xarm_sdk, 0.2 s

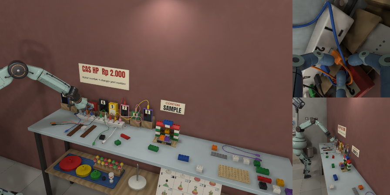R 531 -493 66, 58 -12 -80, 79 -16 60, 28, tips 0 -22 133, 19 11 133, -19 10 132. Base. Camera -866 -1158 829, 91 13 -39, 15 -99 4
arm.set_servo_cartesian([531.4, -493.4, 66.1, 143.4, 0.3, 78.5])
arm.set_gripper_position(165)
arm.move_thumb(0.0, -21.8, 133.0)
arm.move_index(19.1, 10.9, 132.9)
arm.move_middle(-18.9, 10.5, 132.4)
base.move(0.0, 0.0, 0.0)

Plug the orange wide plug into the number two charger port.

arm.set_servo_cartesian([531.8, -493.7, 66.1, 143.4, 0.3, 78.5])
arm.set_gripper_position(156)
arm.move_thumb(0.0, -18.8, 133.0)
arm.move_index(16.0, 9.3, 132.9)
arm.move_middle(-16.4, 10.0, 133.4)
base.move(-0.1, -0.1, 0.0)
